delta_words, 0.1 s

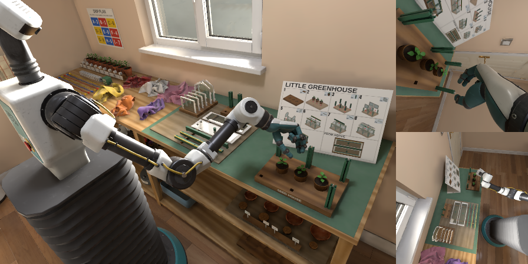R 260 591 657, 32 70 -64, 89 0 45, 29, tips 14 25 124, 24 69 125, 6 69 126, -10 40 66, -21 39 59. Base. Camera 1555, -7 58 81, 99 13 0

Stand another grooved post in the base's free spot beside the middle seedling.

R left 1 up 1 near 3 tipaway 0 close 1t500499500i500501500m500500500r500500500l501500500 B510509522
